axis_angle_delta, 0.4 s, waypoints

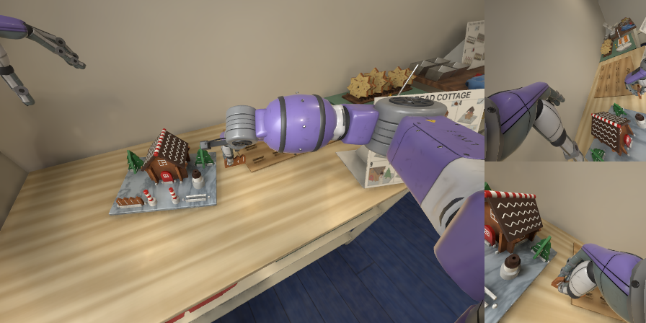R 549 -170 106, 1 0 -100, 98 -19 0, 3, tips 15 37 124, 24 55 125, 6 57 125, -10 42 56. L 650 151 375, 17 -20 -97, -63 74 -26, 96, tips 15 12 123, 21 -106 124, 4 -106 125, -13 -107 122. Base. Camera 161 -34 512, 64 -30 -71, -43 -91 0

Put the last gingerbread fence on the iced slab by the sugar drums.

right position: -2.2 11.7 0.3; rotation: -0.01 0.03 -1.00 6.3; gripper: 0.0; thumb: 0.2 1.1 -0.4; index: -0.2 -0.7 -0.2; middle: 0.0 -0.5 -0.2; ring: 0.0 0.0 0.1
left position: 0.0 0.0 -0.1
